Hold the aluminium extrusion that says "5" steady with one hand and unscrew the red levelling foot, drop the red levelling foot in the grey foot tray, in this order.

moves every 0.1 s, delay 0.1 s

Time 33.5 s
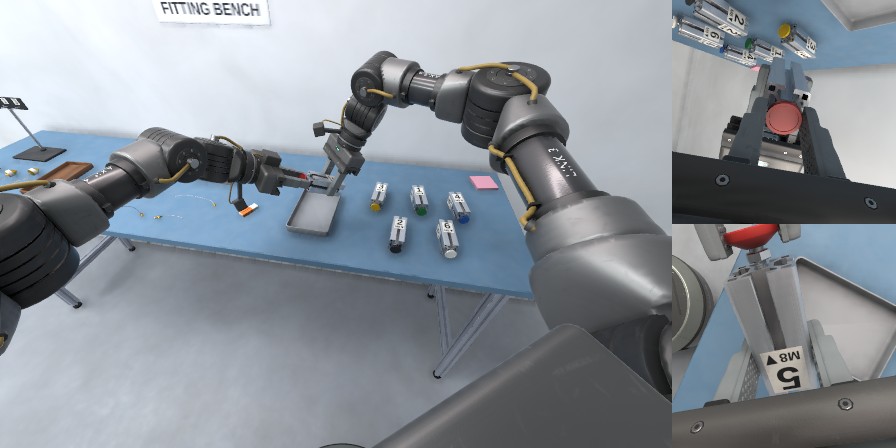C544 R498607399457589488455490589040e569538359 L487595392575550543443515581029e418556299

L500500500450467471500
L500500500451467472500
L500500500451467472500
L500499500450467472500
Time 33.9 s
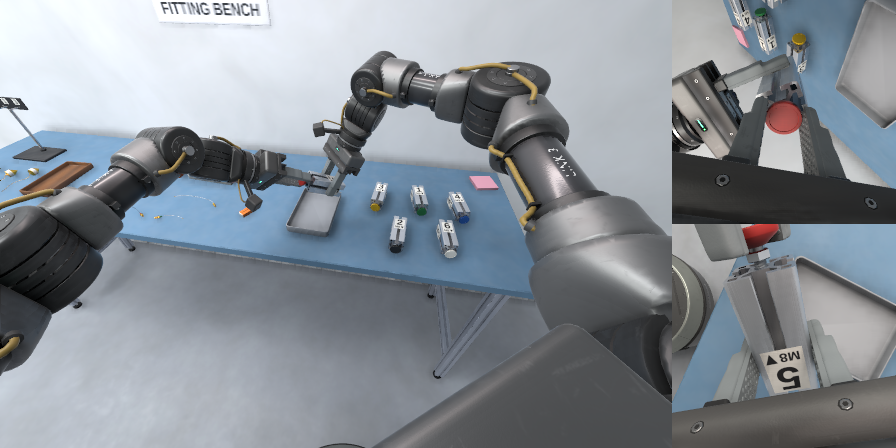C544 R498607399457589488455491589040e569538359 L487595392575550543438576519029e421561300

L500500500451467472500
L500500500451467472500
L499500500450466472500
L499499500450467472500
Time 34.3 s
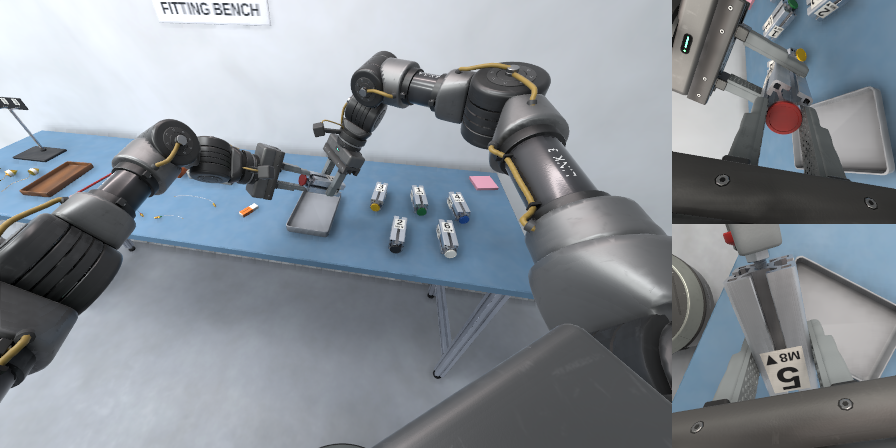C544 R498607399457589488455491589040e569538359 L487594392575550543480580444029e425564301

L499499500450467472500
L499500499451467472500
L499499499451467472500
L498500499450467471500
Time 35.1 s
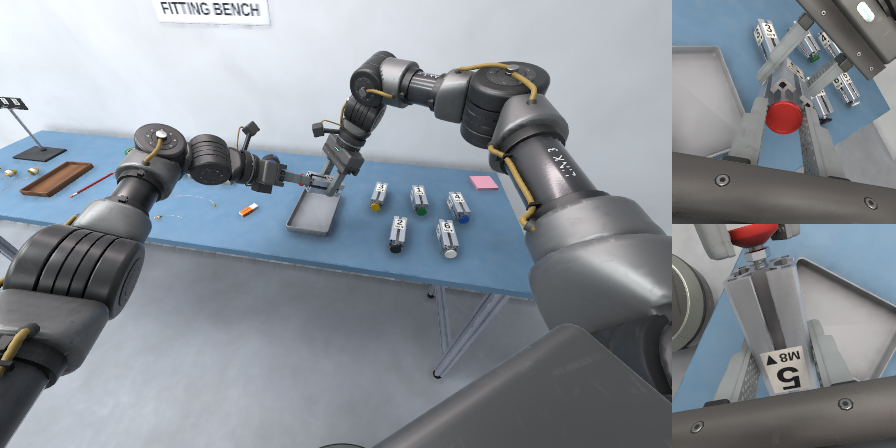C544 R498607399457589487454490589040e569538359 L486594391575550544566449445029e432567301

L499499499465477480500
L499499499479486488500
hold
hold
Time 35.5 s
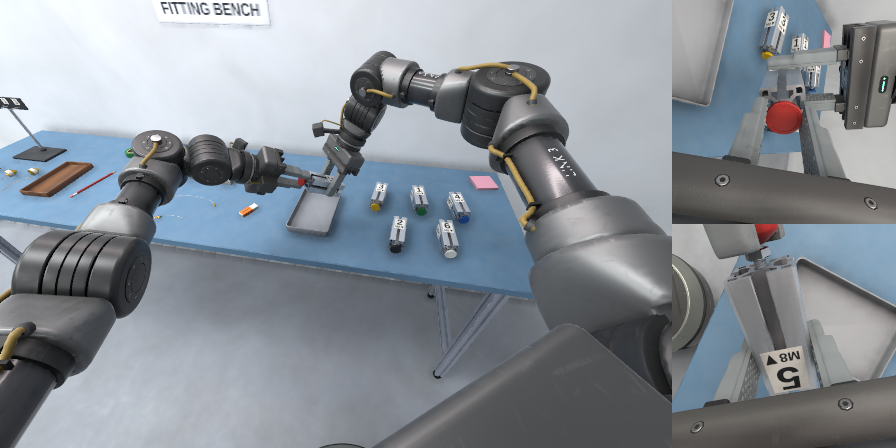C544 R498607399457589487454490588040e568538359 L486594391575550544559420490029e432567301

hold
L499499500513509508511
L500499500527518515500
L500499500539526523500
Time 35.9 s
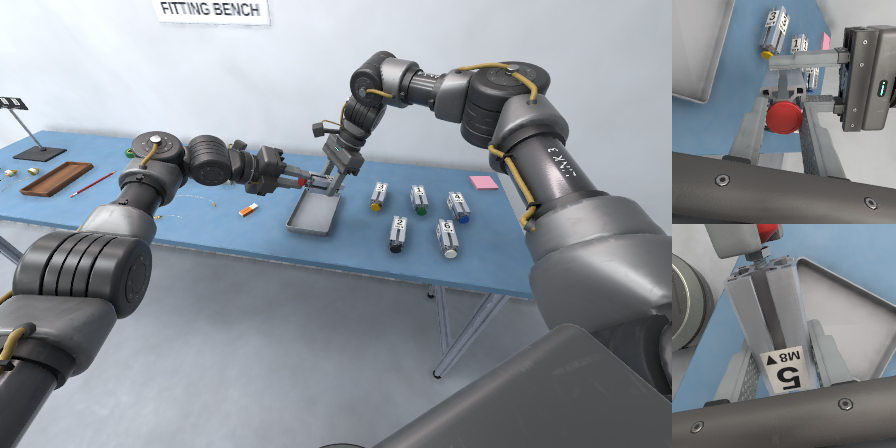C544 R498607399457589488455490589040e569538359 L486594392575550543562425479029e432566302

L500500500546530526500
L500499500550533528500
L500500500550533529500
L501499500550533529500
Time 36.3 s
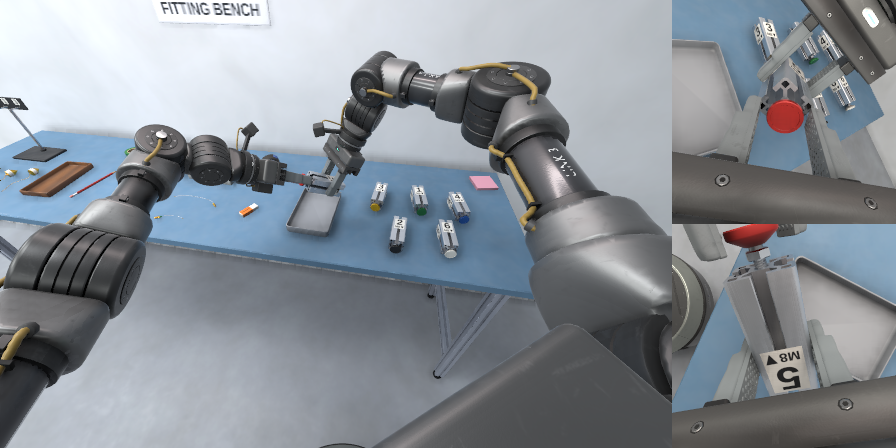C544 R498607399457589488455490589040e569538359 L486594392575550543559479422040e430565301

L501500500550533529500
L500500500550533528500
L500500499549533528500
L500499499549533528500
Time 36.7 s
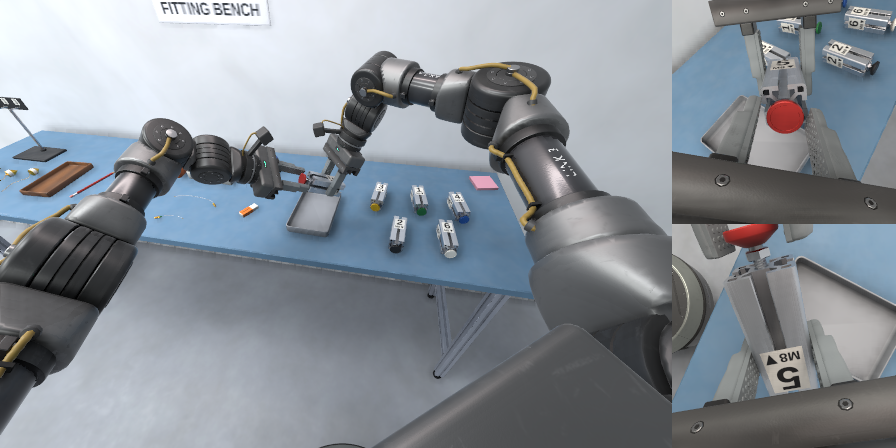C544 R498607399457589488455490589040e569538359 L487595392575550543513554417040e427564301

L500499500550533528500
L500499500550533528500
L499500499550532528500
L500499499550532528500
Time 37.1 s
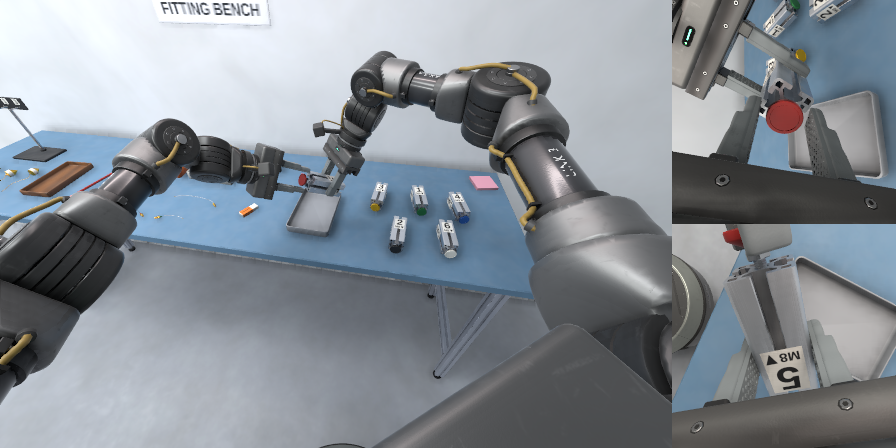C544 R498607399457589488455490589040e569538359 L487594392575550543457587475040e422562300

L499500499549532528500
L500499500549533529500
L500499500549533528500
L501500500550533528500
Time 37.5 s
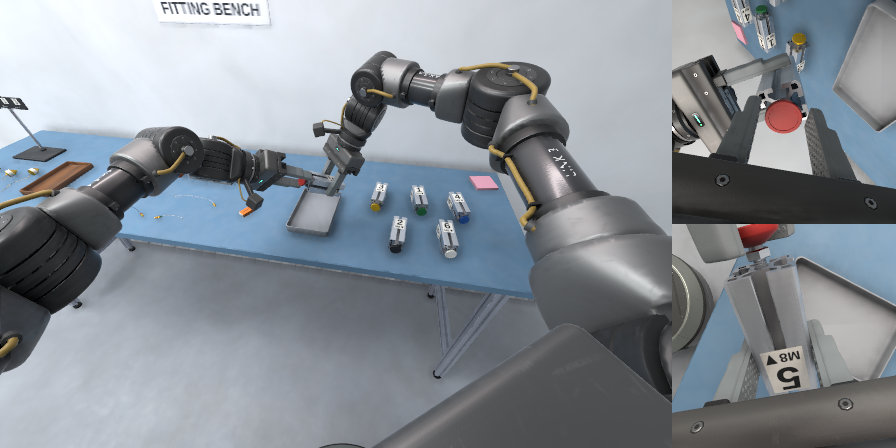C544 R498607399457589488455490589040e569538359 L487594392575550543434554551040e419557299

L500500499549533528500
L499499499550533528500
L499499499549532528500
L500500500544528524500
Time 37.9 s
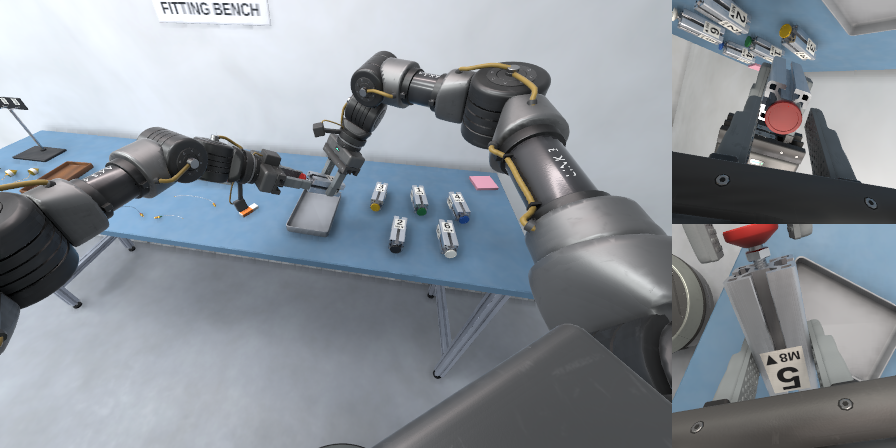C544 R498607399457589488455490589040e569538359 L487594392575550543460481590040e416552299

L500499500533522519483
L500500500508506505500e502502501
L500499500484489491500
L500500500464476479500
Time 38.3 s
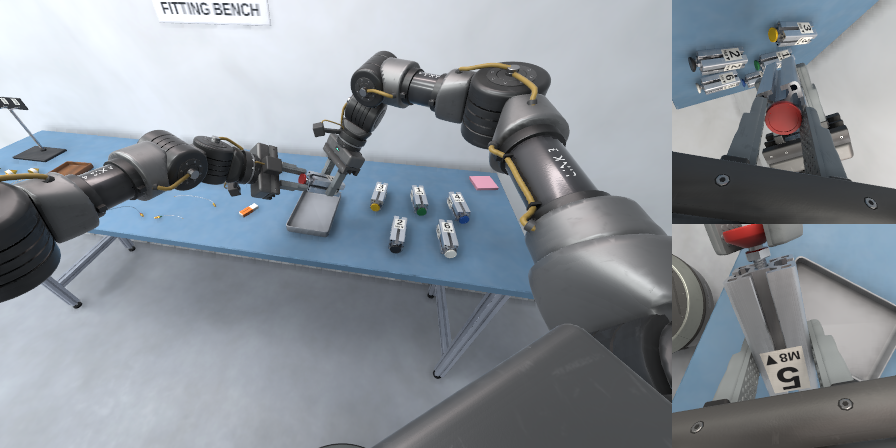C544 R498607399457589487455491589040e569538359 L487595392575550543485449585029e416552299

L500500500455470474500
L500499500451467471493
L500499500450466471504
L500499500450466471500
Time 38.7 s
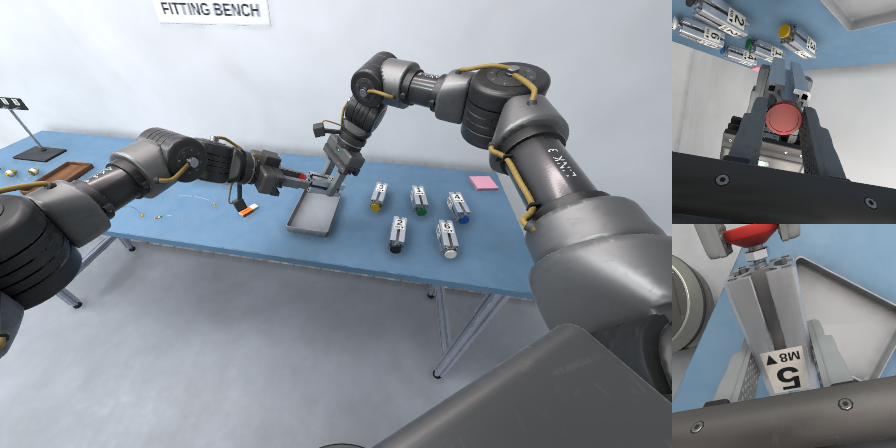C544 R498607399457589488455491589040e569538359 L487595392575550543443515581029e418557299

L500499500451467472500
L500500500451467472500
L500500500450466471500
L500500500450466471500
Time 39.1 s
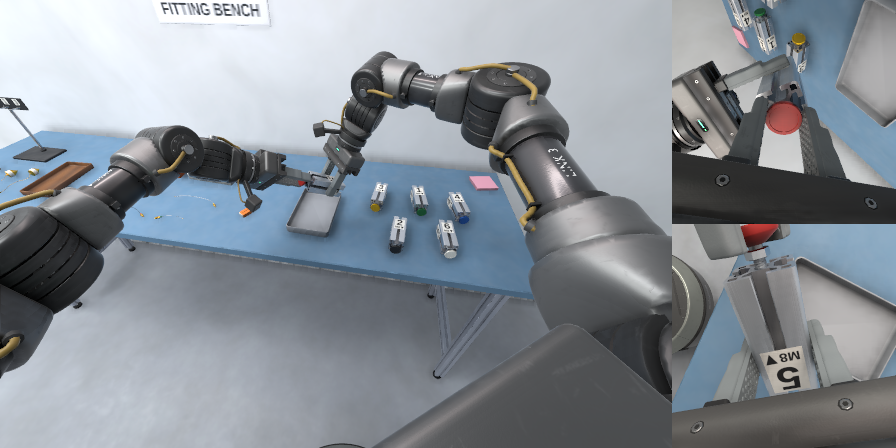C544 R498607399457589487455491589040e569538359 L487595392575550543438576520029e421561300

L499500500450467472500
L499499500450467472500
L499500500451467472500
L499500500451467472500
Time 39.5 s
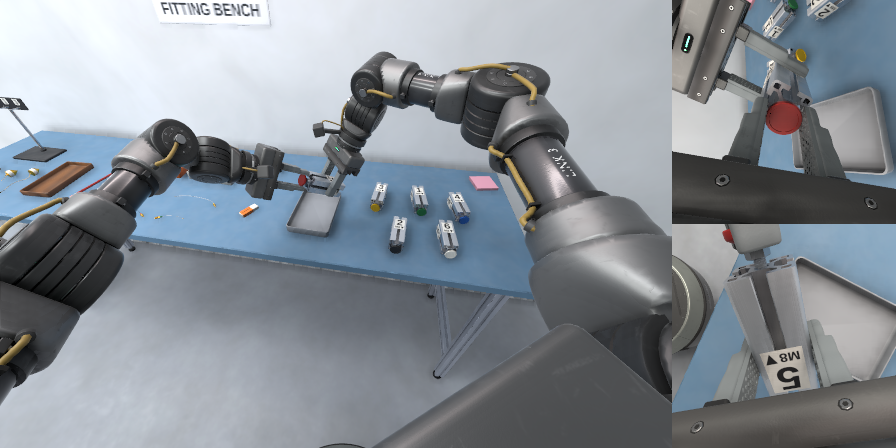C544 R498607399457589487455491589040e569538359 L487594392575550543480580443029e426564301

L499500500451467472500
L498499500451467472500
L499499499451467472500
L499499499450467472500
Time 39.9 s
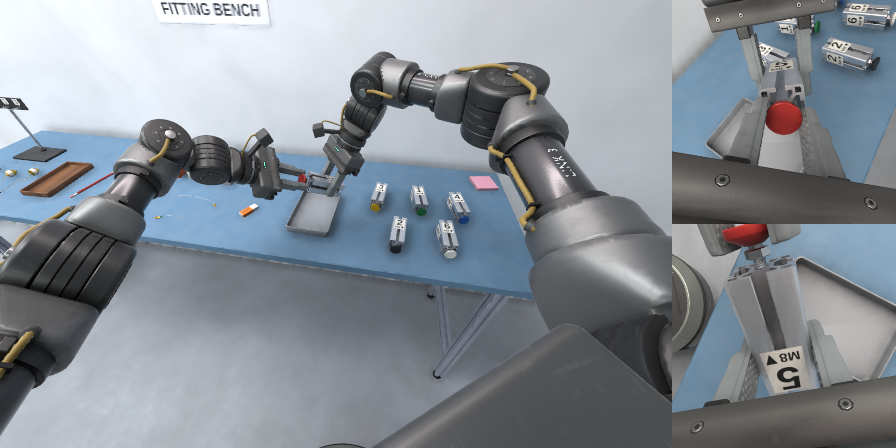C544 R498607399457589488455491589040e568538359 L486594392575550544537523410029e429566301

L499499499450467472500
L498499499451467472500
L498500499452468472500
L498499499457472475500
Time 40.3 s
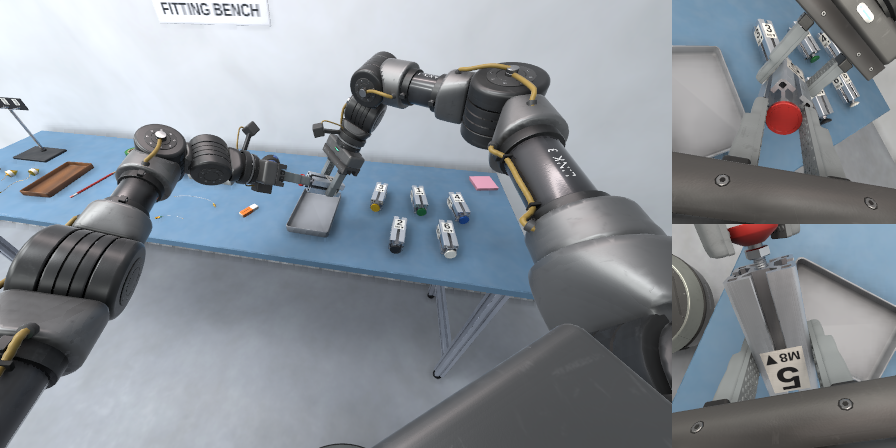C544 R498607399457589487454490589040e568538359 L486594391575550544566450445029e431567301

L498499499464477479500
L499499499479486488500
L499499499491494495500
hold
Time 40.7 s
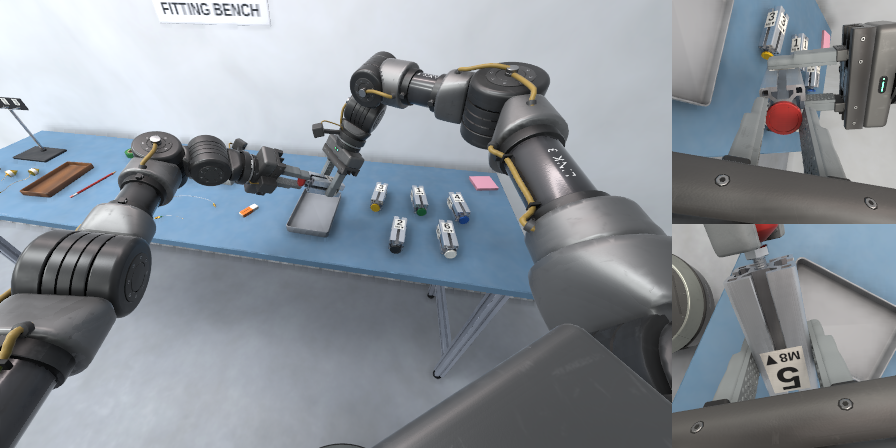C544 R498607399457589487454491589040e568538359 L486595391575550544559420490029e432567301

hold
L499499499513509508511
L500499500527518515500
L500499500540526523500
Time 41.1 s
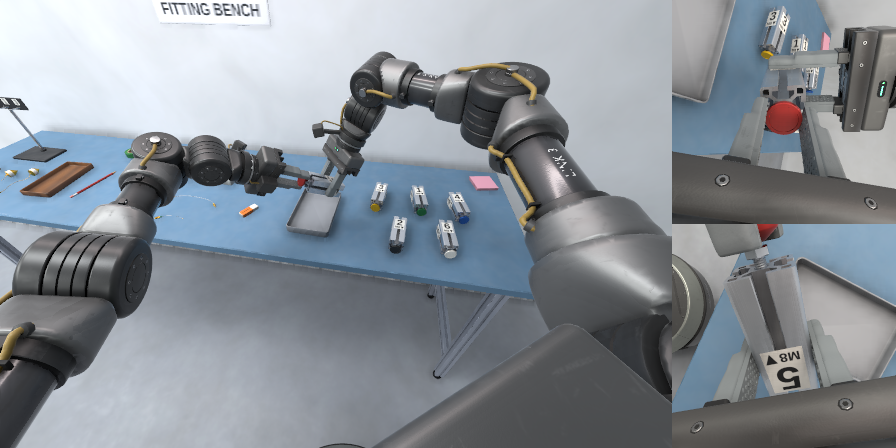C544 R498607399457589488455490589040e569538359 L486595391575550543562425479034e432567302

L501499500546530526500
L501500500549532528500
L500500500549533528500
L501500500550533529500
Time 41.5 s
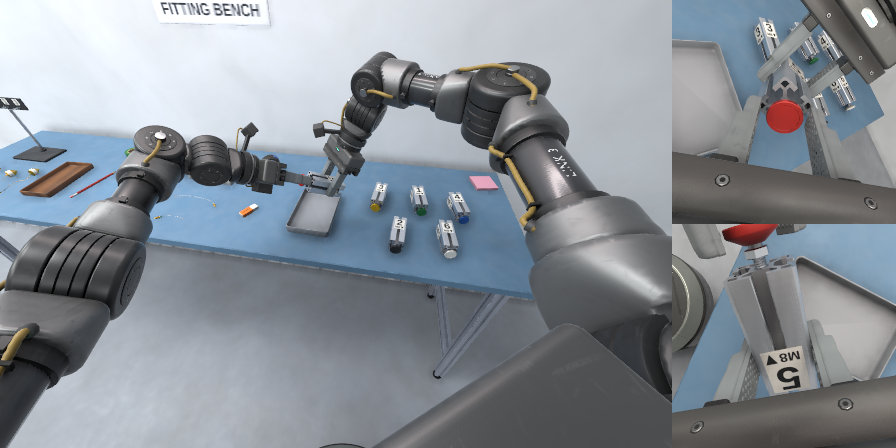C544 R498607399457589488455490589040e569538359 L486595392575550544559480422040e430566301

L500500499549533528500
L500499499550533528500
L500499500550533528500
L500500500550533529500
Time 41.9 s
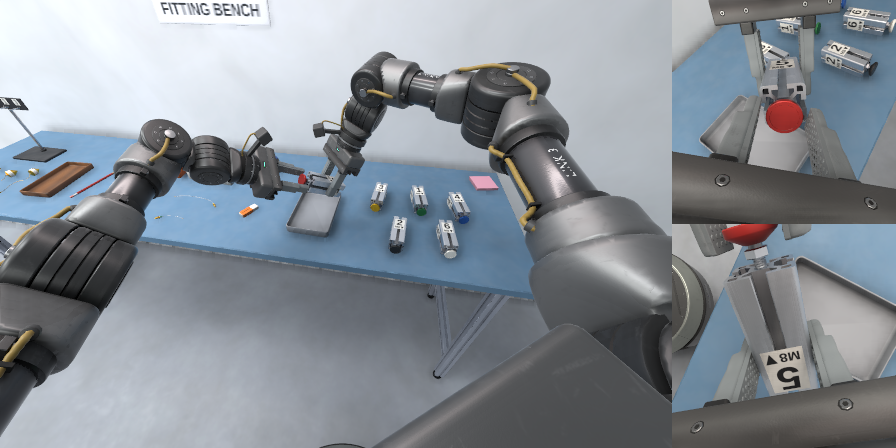C544 R498607399457589488455490589040e569538359 L487595392575550543513553416040e427565301

L500500500550532529500
L500499499550533528500
L499500499550533528500
L499499500549532528500
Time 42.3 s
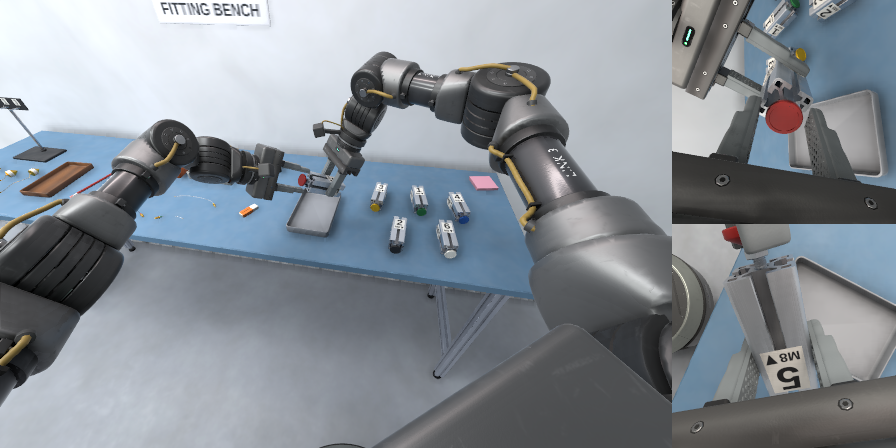C544 R498607399457589488455490589040e569538359 L487595392575550543457587475040e422562300

L500500500549532528500
L501499499549533528500
L500499500550533528500
L500499500550533528500
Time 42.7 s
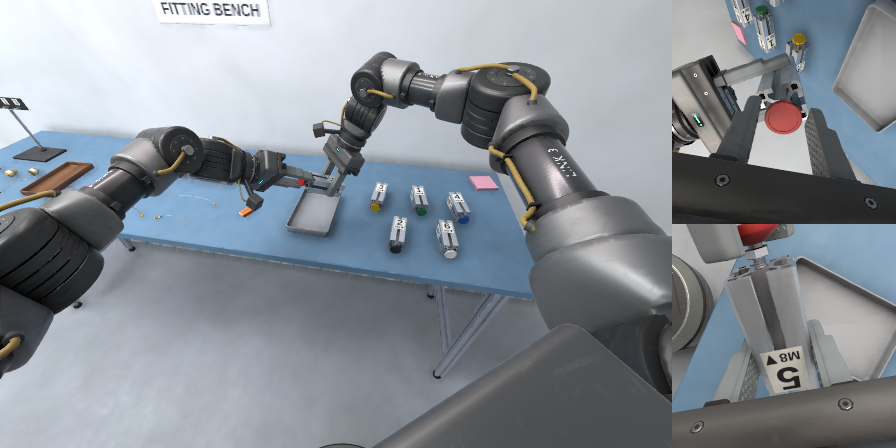C544 R498607399457589488455490589040e569538359 L487595392575550543434554552040e418558299

L499500499549532528500
L499500499549532528500
L499500499549532528500
L500499500543529524500
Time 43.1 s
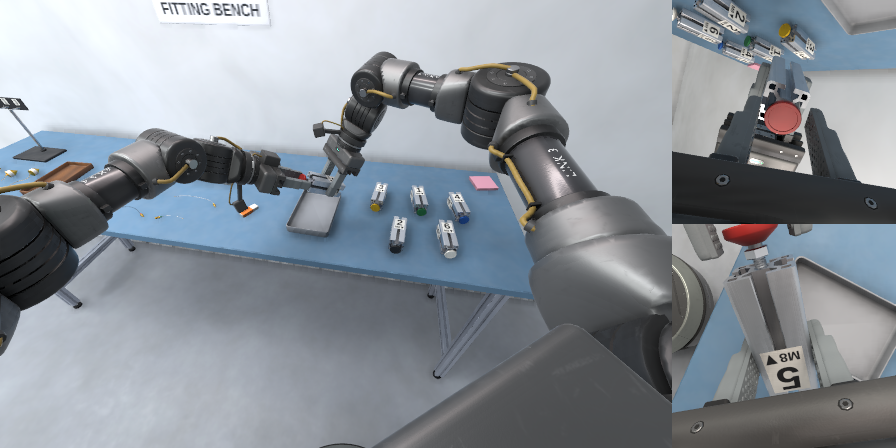C544 R498607399457589488455490589040e569538359 L486595392575550544460481590040e416553299

L500499500533522519483
L500499500509506505500
L500499499483489491500
L500499500464476479500
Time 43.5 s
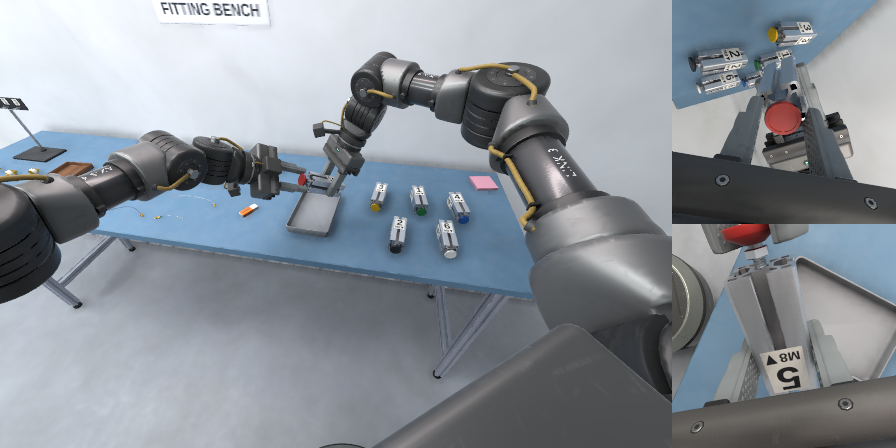C544 R498607399457589488455490589040e569538359 L486595392575550543485449585029e416551299

L500499500455470474500
L500500500452467472493
L500500500451467472504e507517502
L500500500451467471500
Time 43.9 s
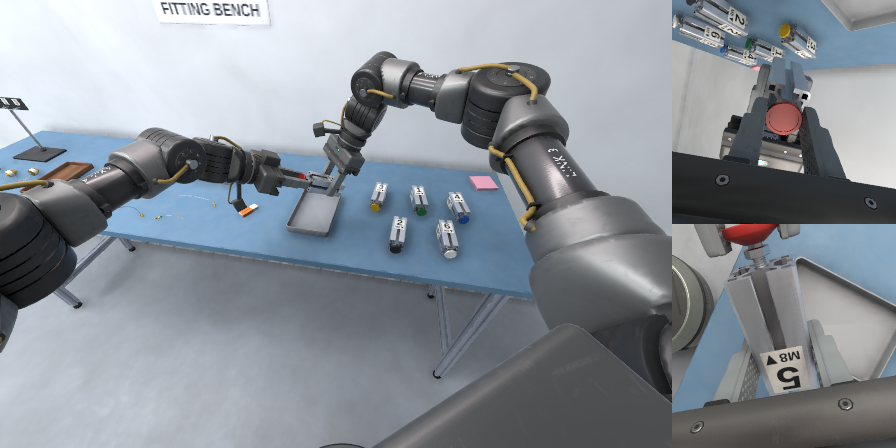C544 R498607399457589488455490589040e569538359 L486595391575550543443515581029e417556299

L500500500451467472500
L500499500450466472500
L500499500450466472500
L500500500451466472500
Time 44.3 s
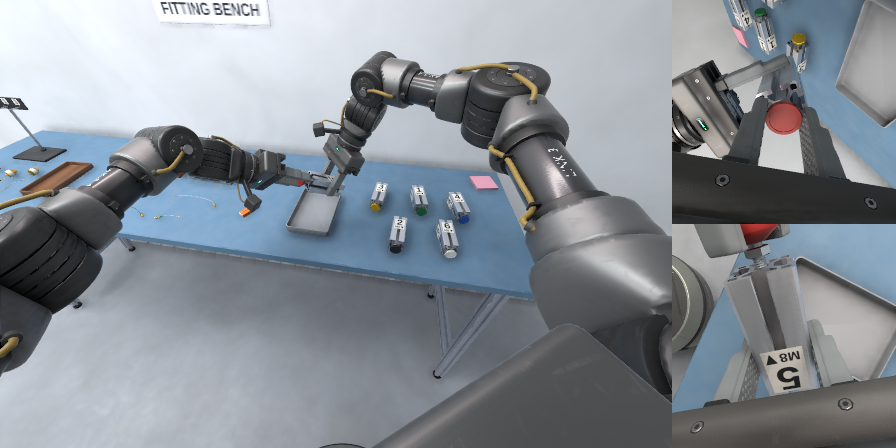C544 R498607399456589487455491589040e569538359 L487594391575550543438576519029e421561300

L499500500451467472500
L499500500451467471500
L499499500450467471500
L499499500450467472500
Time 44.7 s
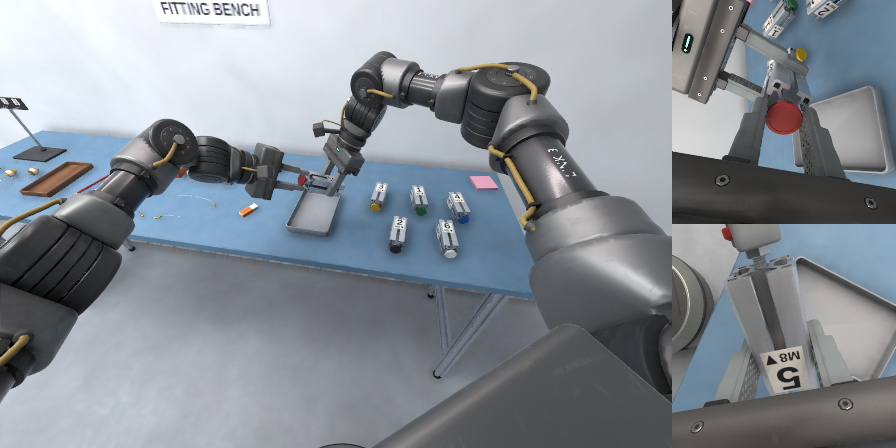C544 R498607399457589488455491589040e568538359 L486594391575550544480580443029e425564300

L499499500451467472500
L499500499451467472500
L499500499450467471500
L498499499451467472500
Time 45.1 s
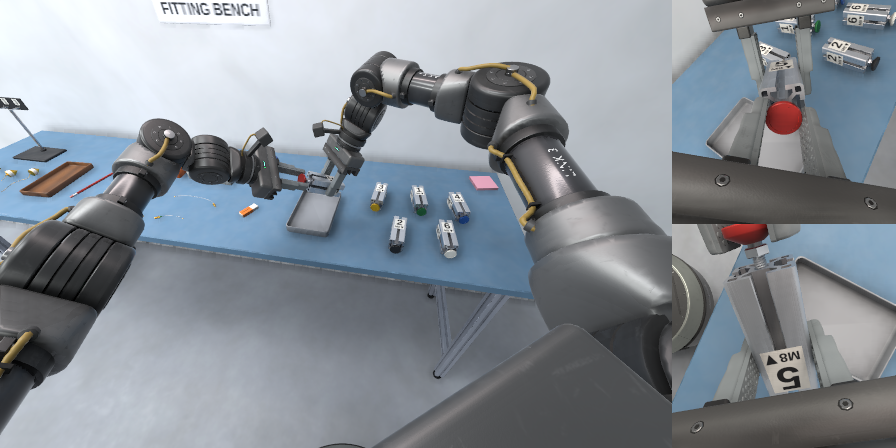C544 R498607399457589488455491589040e568538359 L486594391575550544537524410029e429566301

L498499499450467472500
L499499499451467472500
L499499499452468472500
L499499499457471475500
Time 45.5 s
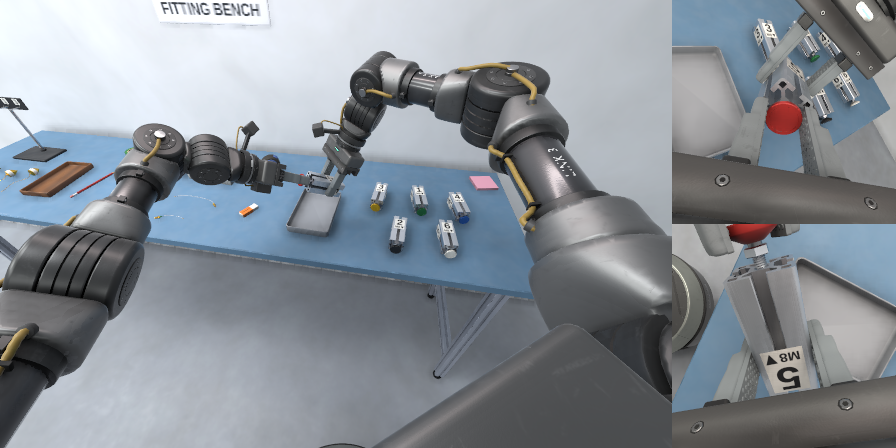C544 R498607399457589487454490588040e568538359 L486594391575550544566450445029e431567301

L498499499464477479500
L499499499479486488500
hold
L499499499499499499500
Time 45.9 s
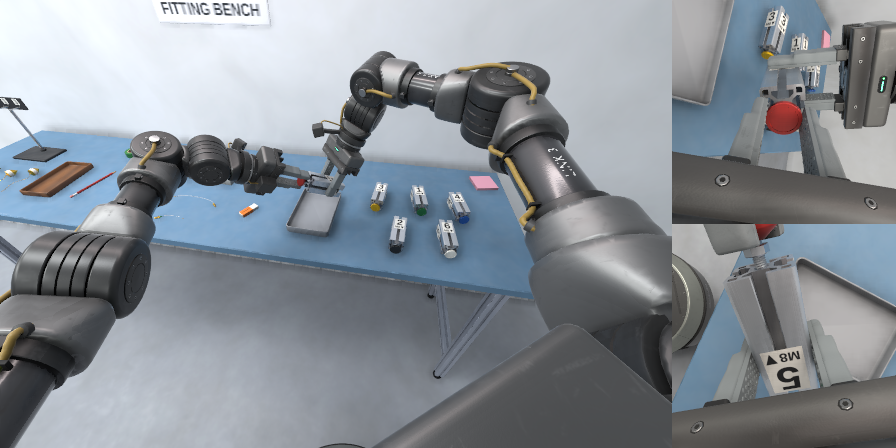C544 R498607399457589487454490588040e569538359 L486594391575550544559420490029e432568301

hold
hold
L499499500513509508511
L500499500527518516500
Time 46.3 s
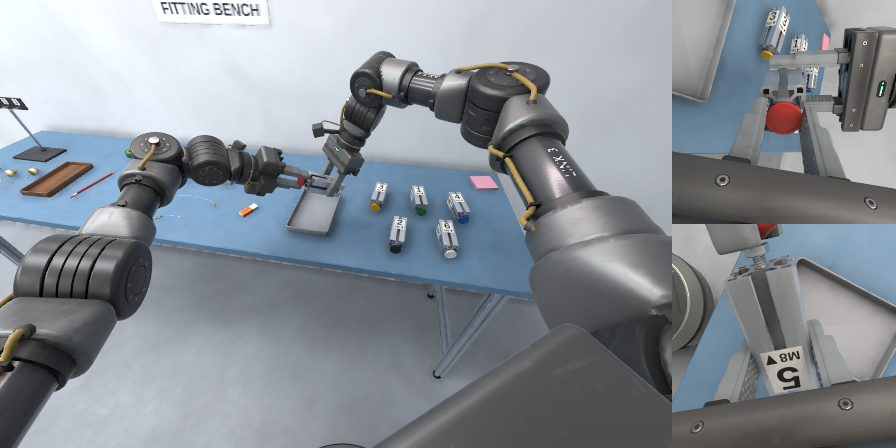C544 R498607399457589487454490588040e569538359 L486594391575550544559420490029e432568301

L500499500540526523500
L500499500546530526500
L500499500549532528500
L501499500550534529500
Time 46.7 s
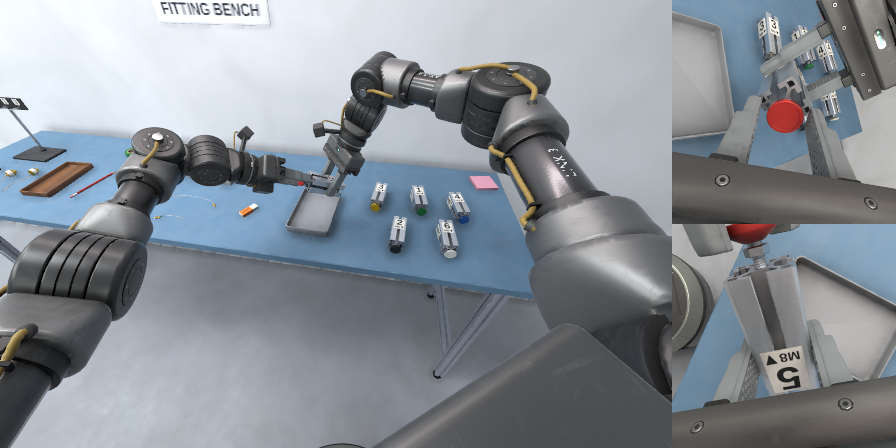C544 R498607399457589488455491589040e569538359 L486594391575550544564461434040e430567301

L501500500550534529500
L500500500550533529500
L500500500550533528500
L500500499549533528500
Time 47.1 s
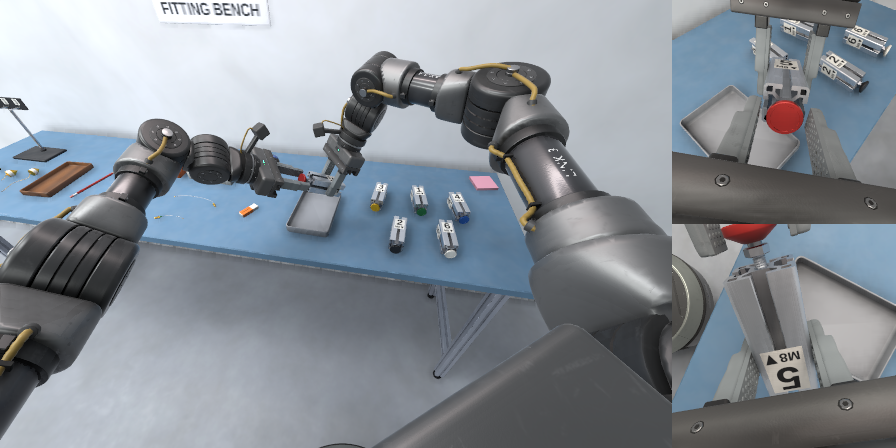C544 R498607399457589488455490589040e569538359 L486594392575550544527537411040e428565301

L499499500549532528500
L500499499550533528500
L500499500550533528500
L500500500550533528500
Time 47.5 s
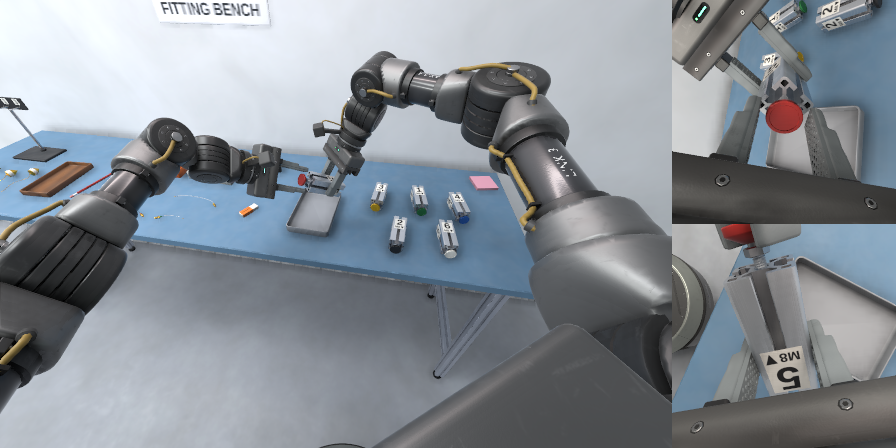C544 R498607399457589488455490589040e569538359 L486594392575550543469584456040e423563300

L500500500550532528500
L500499499549532528500
L500499499550533529500
L499499499549533528500
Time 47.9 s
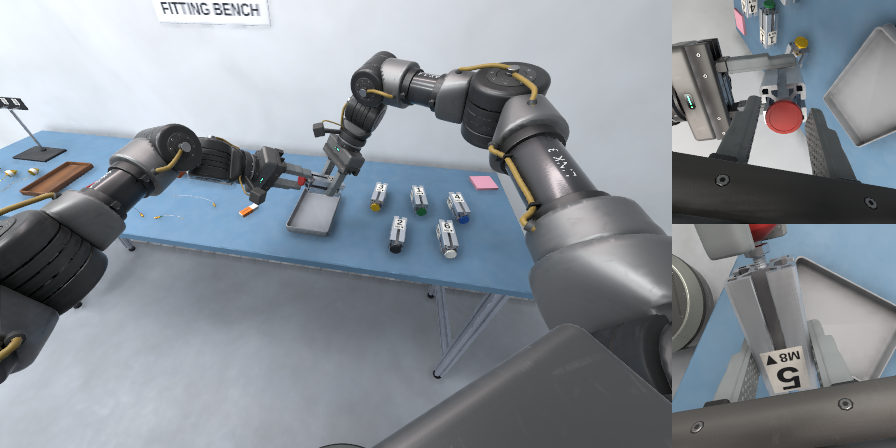C544 R498607399457589488455490589040e569538359 L486594392575550544435568534040e419559299

L500500499549533528500
L500500500549532528500
L500499500549532528500
L500499500549532528500
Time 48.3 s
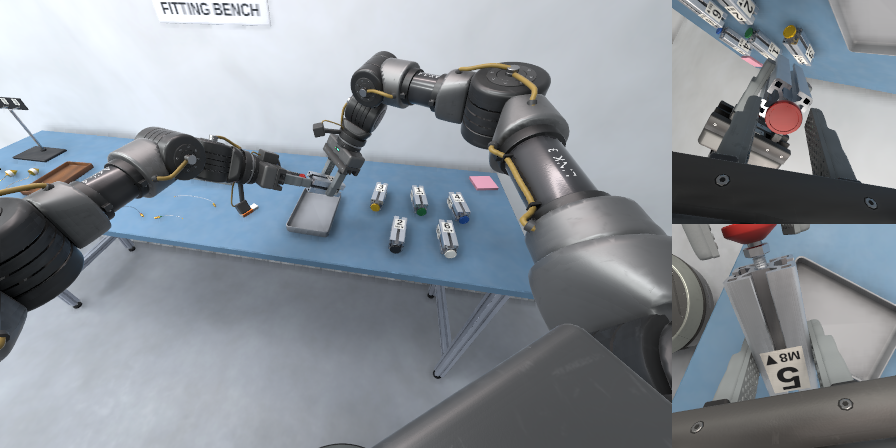C544 R498607399457589488455490589040e569538359 L486594392575550544449500586040e416554299

L500499499543529524500
L500500499533523519483
L499500500508506504500
L500499500484489490500e500509500
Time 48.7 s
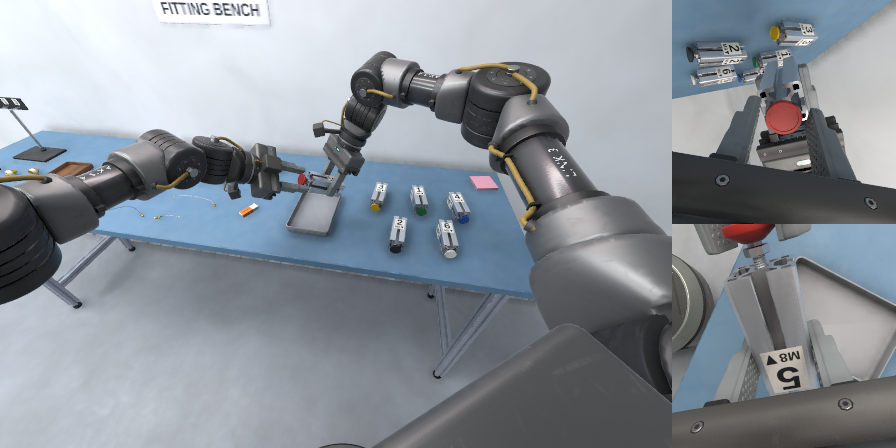C544 R498607399457589488455490589040e569538359 L486594391575550543490445583040e416550298

L500500500464476479500
L499499500454469474500
L500500500451467472500
L500500500451467472493
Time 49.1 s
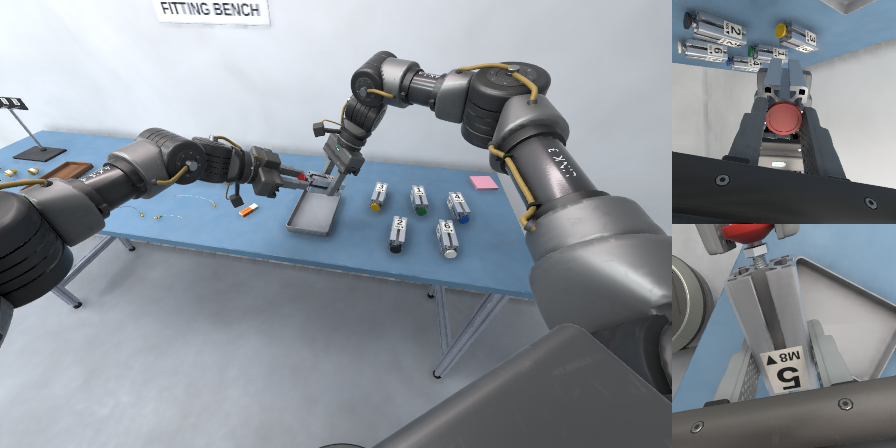C544 R498607399457589488455490589040e569538359 L486594391575550543458486590029e416554299

L500500500450466472504
L499499500451467472500
L500500500451467472500
L499500500451467472500
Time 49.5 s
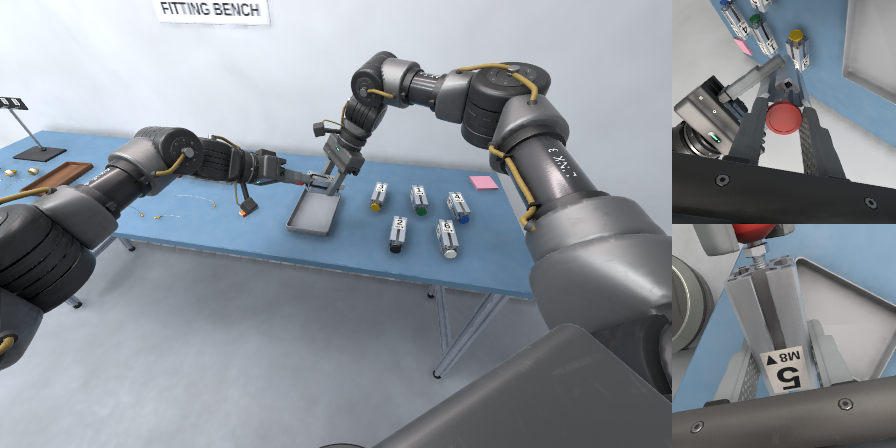C544 R498607399457589487455491589040e569538359 L486594391575550543435565538029e420560299

L500500500451467472500
L499500500451467472500
L499500500450467472500
L499499500450467472500
